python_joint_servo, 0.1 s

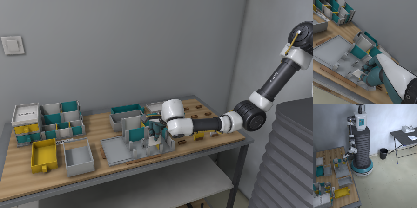R joints 24 4 72 -37 -91 83, 492 -381 112, 1 -7 -100, 5 -100 7, 0, tips 15 39 124, 24 53 126, 6 53 126, -10 42 56, -22 42 51. Torso joints 438. Base. Camera 797 409 692, -32 -84 -44, -94 35 3
arm.servo_j([0.414, 0.074, 1.256, -0.648, -1.593, 1.452])
arm.gripper.move(0.000)
arm.move_thumb(0.015, 0.039, 0.124)
arm.move_index(0.024, 0.053, 0.126)
arm.move_middle(0.006, 0.053, 0.126)
arm.move_ring(-0.010, 0.042, 0.056)
arm.move_little(-0.022, 0.042, 0.051)
torso.move(0.438)
base.move(0.000, 0.000, 0.000)

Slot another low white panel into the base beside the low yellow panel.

arm.servo_j([0.410, 0.073, 1.235, -0.652, -1.572, 1.468])
arm.move_thumb(0.016, 0.053, 0.119)
arm.move_index(0.022, 0.046, 0.122)
arm.move_middle(0.005, 0.045, 0.122)
arm.move_ring(-0.011, 0.043, 0.056)
